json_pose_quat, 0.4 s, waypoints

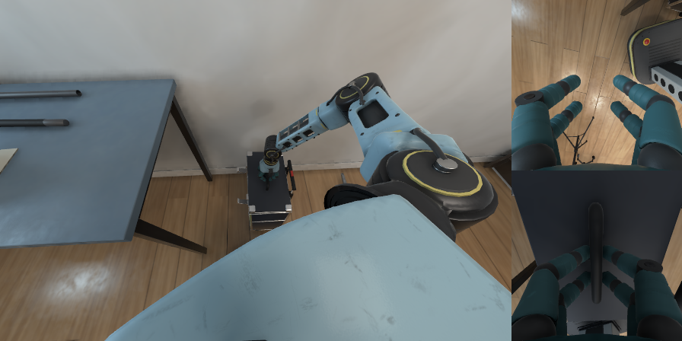R 409 -287 483, 2 4 -100, -48 -88 -5, 8, tips 19 -12 132, 19 12 131, -19 12 131, -19 -12 131. L 219 465 916, 0 -1 -100, -28 -96 1, 37, tips 19 26 132, 19 -26 131, -19 -26 131, -19 26 131. Base. Head -32 60. Camera 109 -35 1203, 42 -27 -87, -53 -85 0
{"right": {"position": [0.409, -0.287, 0.483], "rotation": [0.023, -0.969, 0.247, -0.006], "gripper": 0.008, "thumb": [0.019, -0.012, 0.132], "index": [0.019, 0.012, 0.131], "middle": [-0.019, 0.012, 0.131], "ring": [-0.019, -0.012, 0.131]}, "left": {"position": [0.219, 0.465, 0.916], "rotation": [0.003, 0.990, -0.143, 0.003], "gripper": 0.037, "thumb": [0.019, 0.026, 0.132], "index": [0.019, -0.026, 0.131], "middle": [-0.019, -0.026, 0.131], "ring": [-0.019, 0.026, 0.131]}, "base": [0.000, 0.000, 0.000], "head": [-0.557, 1.045]}

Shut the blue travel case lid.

{"right": {"position": [0.409, -0.285, 0.479], "rotation": [0.020, -0.969, 0.248, -0.003], "gripper": 0.005, "thumb": [0.019, -0.011, 0.131], "index": [0.019, 0.013, 0.130], "ring": [-0.019, -0.009, 0.130]}, "left": {"position": [0.219, 0.465, 0.915], "rotation": [0.003, 0.989, -0.150, 0.003], "gripper": 0.036, "index": [0.019, -0.027, 0.131]}, "base": [0.000, 0.001, -0.001]}
